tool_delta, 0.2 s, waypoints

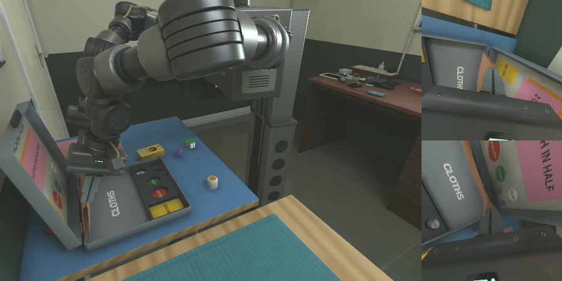R -388 385 634, -27 88 -39, -85 -40 -33, 2. L -286 390 435, -37 91 -20, -81 -42 -41, 3. Base. Camera 1329, 0 49 87, 100 0 0

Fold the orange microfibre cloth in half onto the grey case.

R489467523499500500498 L499466523499500500502 B500500500
